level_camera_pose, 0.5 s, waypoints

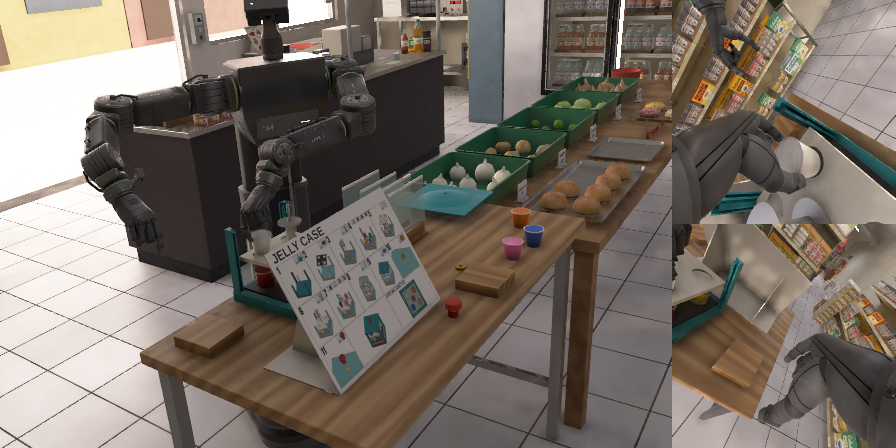R -446 536 1294, 1 100 0, 76 0 -65, 47, tips 13 -2 104, 13 80 105, 5 36 62, -8 34 55, -18 33 50. L -231 591 1450, 12 99 -11, 72 -1 70, 30, tips 13 -9 105, 12 -66 105, 5 -38 53, -9 -36 47, -18 -35 43. Base. Camera 763, -3 37 93, 100 8 0
R388634574501600500576500435047t500500500i500500500m500500500r500500500l500500500 L442648613512599489572499570030t500500500i500500500m500500500r500500500l500500500 B500500500

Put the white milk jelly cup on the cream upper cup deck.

Ri501500500r500500499 L442649613512599488572500570015t500491499i501508499l500500501
